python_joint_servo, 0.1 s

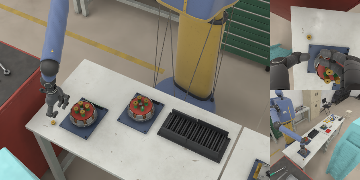R joints 90 18 -125 59 -59 17 -55, 960 -203 119, -1 1 -100, -98 -20 1, 26, tips 0 -25 158, 15 24 160, -15 24 160. Torso joints 898. Base. Camera 1535 888 1749, -46 -41 -79, -65 76 -3
arm.servo_j([1.566, 0.310, -2.184, 1.034, -1.025, 0.305, -0.965])
arm.gripper.move(0.026)
arm.move_thumb(0.000, -0.025, 0.158)
arm.move_index(0.015, 0.024, 0.160)
arm.move_middle(-0.015, 0.024, 0.160)
torso.move(0.898)
base.move(0.000, 0.000, 0.000)

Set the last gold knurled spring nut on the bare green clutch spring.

arm.servo_j([1.489, 0.259, -2.193, 0.829, -1.010, 0.349, -1.099])
torso.move(0.901)
